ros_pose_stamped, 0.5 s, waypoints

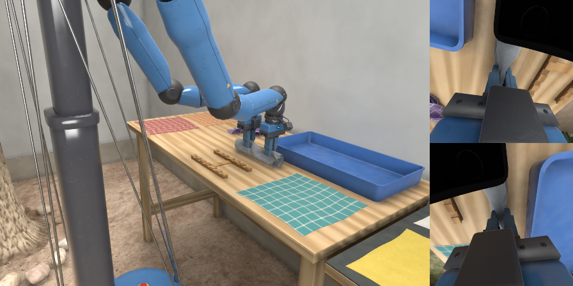R 568 -42 48, 0 3 -100, 100 9 0, 15. L 558 79 47, 0 -3 -100, -100 -8 0, 15. Base. Camera -240 -896 478, 51 80 -32, 84 -54 1
right_pose: {position: {x: 0.5685, y: -0.0418, z: 0.0476}, orientation: {x: -0.676, y: -0.737, z: -0.011, w: 0.011}}
right_gripper: {position: 0.0147}
left_pose: {position: {x: 0.5580, y: 0.0793, z: 0.0470}, orientation: {x: 0.736, y: -0.677, z: 0.010, w: 0.008}}
left_gripper: {position: 0.0145}
base: {forward: 0.0000, left: 0.0000, turn_left: 0.000}

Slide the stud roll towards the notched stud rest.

right_pose: {position: {x: 0.5715, y: -0.0420, z: 0.0445}, orientation: {x: -0.675, y: -0.737, z: -0.012, w: 0.012}}
right_gripper: {position: 0.0051}
left_pose: {position: {x: 0.5614, y: 0.0791, z: 0.0466}, orientation: {x: 0.737, y: -0.675, z: 0.011, w: 0.007}}
left_gripper: {position: 0.0053}
base: {forward: 0.0000, left: -0.0001, turn_left: 0.000}
